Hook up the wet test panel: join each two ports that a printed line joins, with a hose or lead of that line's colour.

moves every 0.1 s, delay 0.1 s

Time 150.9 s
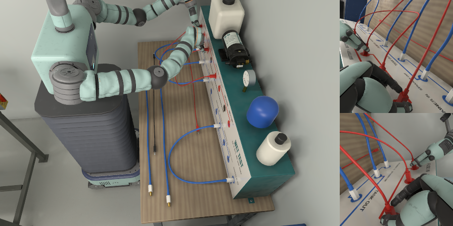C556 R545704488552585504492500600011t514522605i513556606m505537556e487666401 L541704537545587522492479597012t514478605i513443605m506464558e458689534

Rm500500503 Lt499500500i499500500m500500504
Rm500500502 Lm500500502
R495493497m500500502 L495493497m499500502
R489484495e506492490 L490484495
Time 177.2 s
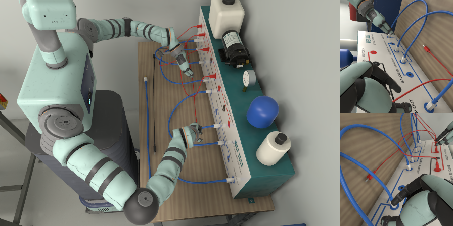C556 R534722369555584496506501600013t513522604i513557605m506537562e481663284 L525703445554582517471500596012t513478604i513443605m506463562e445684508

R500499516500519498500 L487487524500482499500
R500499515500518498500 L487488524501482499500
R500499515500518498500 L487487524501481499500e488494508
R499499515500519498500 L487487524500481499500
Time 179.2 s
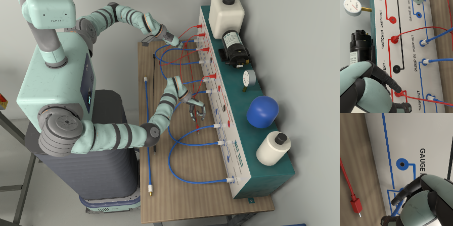C556 R535738400509578438600495508013t513522604i513557605m506537562e479691357 L510690475532580551414502551012t513478604i513443605m506463562e431672519

hold
hold
hold
hold
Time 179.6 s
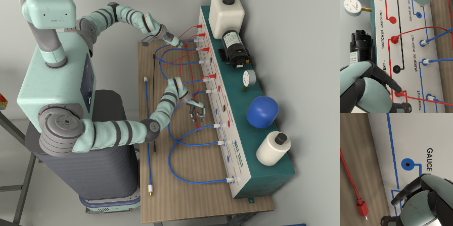C556 R535739400509578438600495507013t513522604i513557605m506537562e480691357 L510690475532580551414502551012t513478604i513443605m506463562e431672519

L499499499
R500499498
L499499498
R499498498
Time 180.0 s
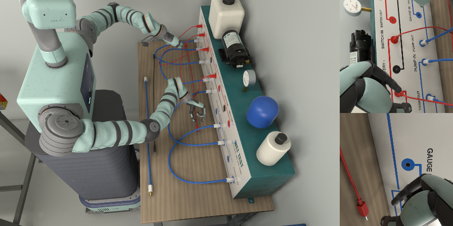C556 R536739400509578439600495507013t513522604i513557605m506537562e480691357 L510690475532580551414502551012t513478604i513443605m506463562e431672519

hold
hold
R498512500e500496505
R497524500501500500500e500494509
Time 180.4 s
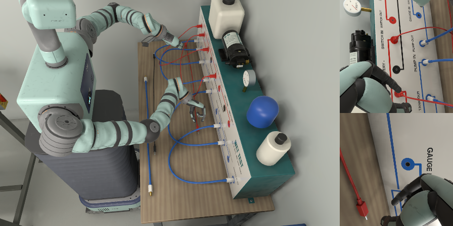C556 R535740400509578439600495507013t513522604i513557605m506537562e480691357 L510690475532580551414502551012t513478604i513443605m506463562e431672519

R498522499e499494509
R498518499e498496509
R498514499e497497509
R499510499e497498508 L499498499
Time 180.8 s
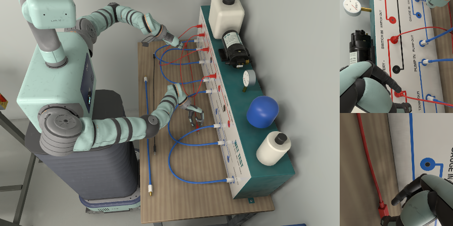C556 R535751400509579439600495507013t513522604i513557605m506537562e479689361 L510690475532580551414502551012t513478604i513443605m506463562e431672519

R499505499
hold
hold
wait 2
Rt500505500i500495500
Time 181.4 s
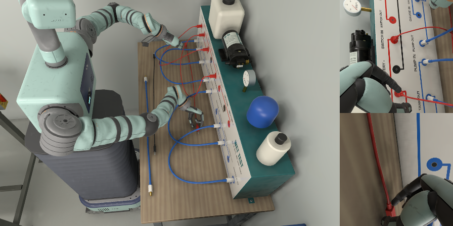C556 R535752400509579439600495507012t512522604i513557605m506537562e479689362 L510690475532580551414502551012t513478604i513443605m506463562e431672519

hold
Ri500495500
Rt501504500i501495500
Rt501504500i501495500
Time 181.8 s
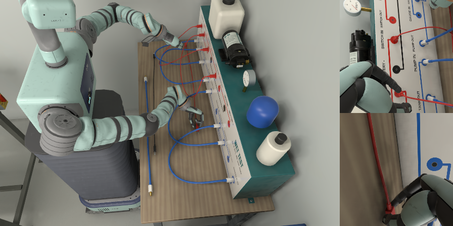C556 R535752400509579439600495507006t512526604i513552605m506537562e479689362 L510690475532580551414502551012t513478604i513443605m506463562e431672519

Rt501504500i501495500
Ri500499500
Rt501504498i501495498
Rt501509497i501490496m500500497
Rt501508497
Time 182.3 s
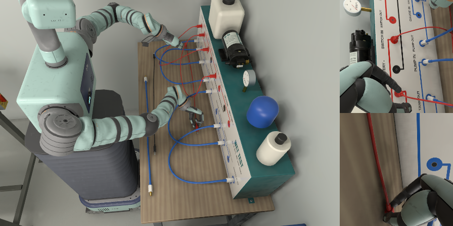C556 R535752400509579439600495507002t512528605i514550606m506537562e479689362 L510690475532580551414502551012t513478604i513443605m506463562e431672519

R498493500t501505499i501495499
R496483502m500500497e508491498
R495473505e513482498
R494463509t501506498m500500497e514474501
